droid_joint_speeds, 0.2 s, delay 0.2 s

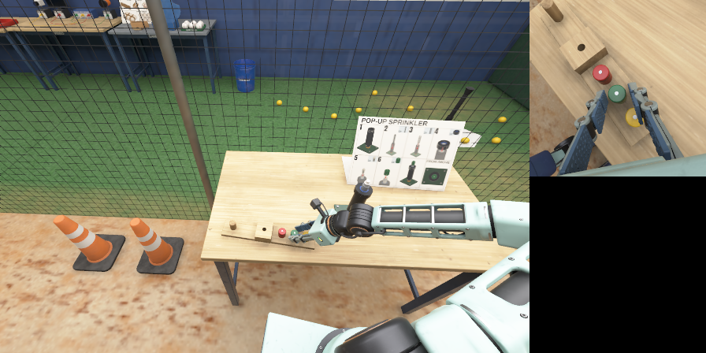R joints 58 75 54 132 67 -19 13, 408 118 47, 21 52 -83, 93 -37 0, 38. Torso joints 442. Base. Camera -2 151 778, 66 14 -74, 21 -98 0

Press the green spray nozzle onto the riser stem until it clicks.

[0.00, 0.03, 0.00, 0.00, -0.03, -0.01, 0.01, 0.73, 0.002, 0.000, 0.000, 0.00]
